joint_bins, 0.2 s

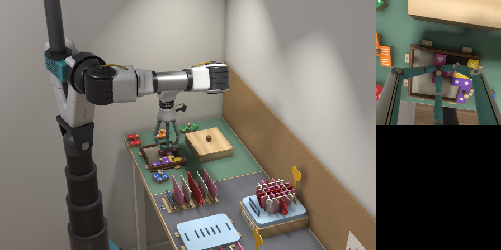R joints 87 22 -118 101 -99 62 29, 401 -7 39, 0 1 -100, -61 -79 0, 15, tips 0 -13 199, 11 7 199, -13 8 199. Torso joints 471. Base. Camera -688 -1647 1375, 50 69 -53, 81 -59 0

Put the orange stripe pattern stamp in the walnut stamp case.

132 129 130 131 132 131 128 33 128 126 128 130 129 128 126 129 128 128 128 128 128
